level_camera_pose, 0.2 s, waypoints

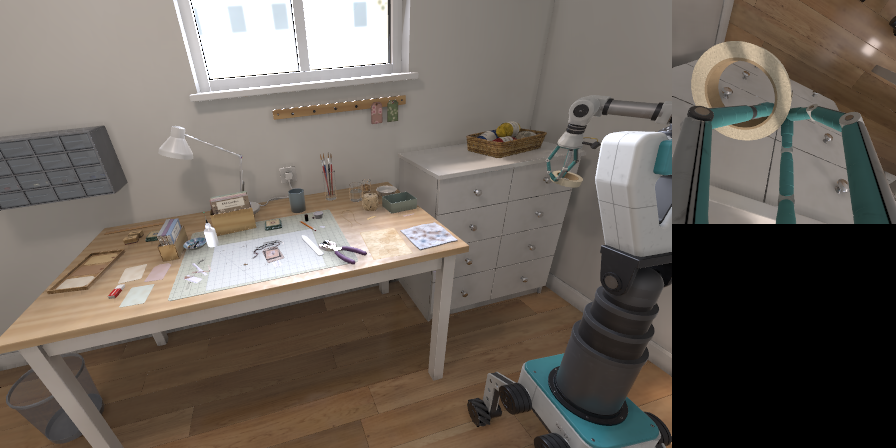R 900 500 1267, -3 99 14, -98 -1 -18, 6, tips 0 -18 197, 4 5 197, -1 5 196. Base. Camera 617, -4 45 89, 100 8 0
R725625567497599514402499482006t500500500i500500500m500500500 B500500500

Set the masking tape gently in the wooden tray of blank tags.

R720610554497599513408503460050t501547477i477466479m511467486
